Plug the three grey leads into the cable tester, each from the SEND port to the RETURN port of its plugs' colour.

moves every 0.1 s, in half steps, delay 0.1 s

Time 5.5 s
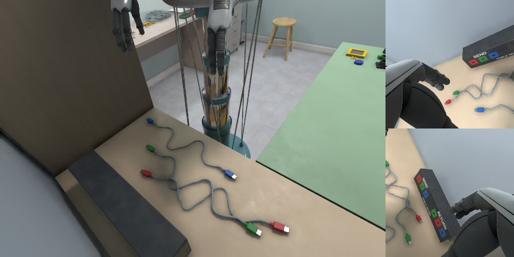C545 R452548395500600500485500401096t515488623i521606624m504606625e437522486 L509556369500600500515500599096t515512623i521394624m504394625e576527425

hold
B502505496
B507517485
B513530472
B516537466
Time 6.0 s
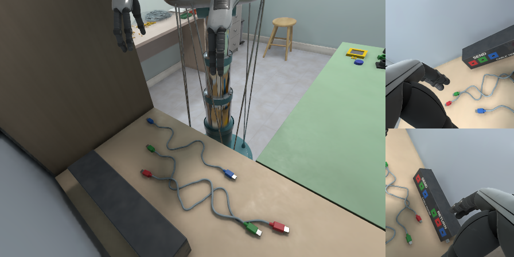C545 R454548395500600500482500402096t515488623i521606624m504606625e441522486 L510556367500600500518500598096t515512623i521394624m504394625e579527423

B515535469
B511524479
hold
hold
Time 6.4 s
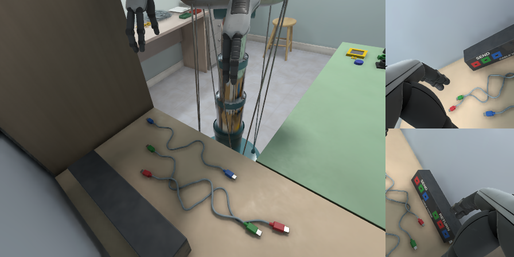C545 R463547391500600500474500403096t515488623i521606624m504606625e457522484 L517556358500600500526500597096t515512623i521394624m504394625e589527408

hold
hold
hold
hold
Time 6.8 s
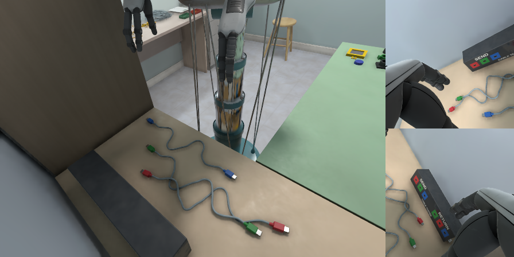C545 R462547392500600500474500403096t515488623i521606624m504606625e456522484 L515556360500600500526500597096t515512623i521394624m504394625e588527408

hold
hold
hold
hold
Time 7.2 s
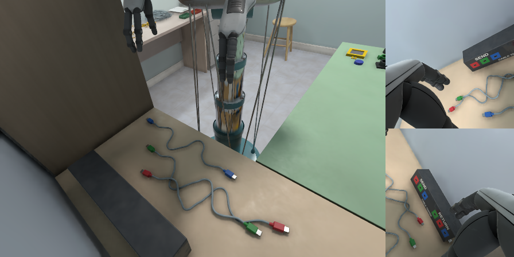C545 R461548392500600500474500403096t515488623i521606624m504606625e457522484 L515556360500600500526500597096t515512623i521394624m504394625e588527408

hold
Li499500500m500510500
Li497500500m500534493
Li495500500m501555471
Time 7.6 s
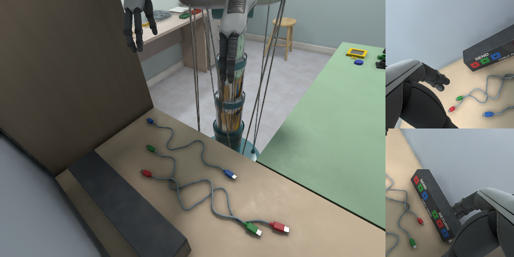C545 R462548392500600500474500403096t515488623i521606624m504606625e457522484 L515556360500600500526500597096t515512623i521394624m504400625e588527408

Li495500500m502549457
Lm502526462
hold
Lm500503492
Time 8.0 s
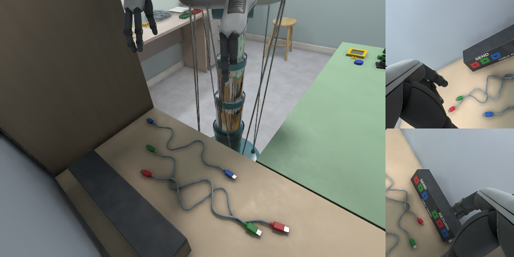C545 R462548392500600500474500403096t515488623i521606624m504606625e457522484 L516556360500600500526500597072t515512623i515395624m506456582e588527408

Lm500501494
Lm500500496
hold
hold
R502504502t500505501i500495501m500495500 L505500494500506498500t500495502i500510502
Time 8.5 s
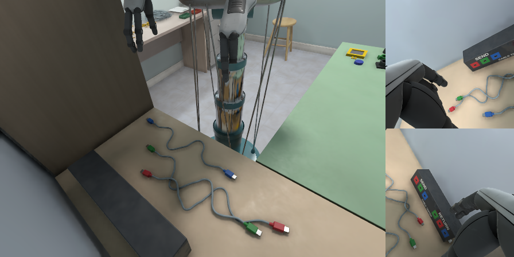C545 R462548392500600500474500403096t515488623i521606624m504606625e457522484 L516556360500600500526500597072t515512623i515395624m506457575e588527408

R506508503t500510501i500490501m500489500 L511502487500512498500t500490502i500516502
R512516505t500511501i500488501m500488500 L518504478500522496500t500489501i500516501
R517524508502500500500t500513500i500488500m500488500 L523504474501530494500t500488500i500511500
R523532510t500512500i500489500m500488500 L523504474499534494500t500490500i500511500
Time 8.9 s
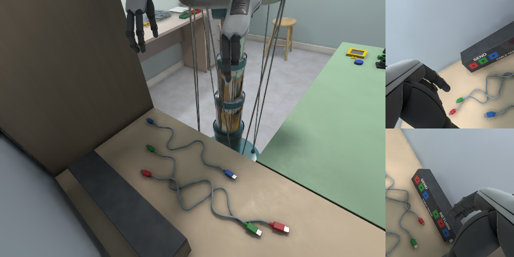C545 R463549393500600500474500403084t515497624i521595626m504597625e458522485 L518557357502600500534499594055t515503625i515410626m506457574e592527405

R527538515502500498500t500512500i500489500m500488500 L520504478499536494500t500489500i500512500
R530544519504500498500t500513500i500489500m500488500 L520504480499538494500t500489500i500511500
R530546519t500504500i500498500m500499500 L520504478499536494500t500490500i500511500
R530546519504500498500t501517498i500490499m500495499 L520504478499536494500t500490500i500506500
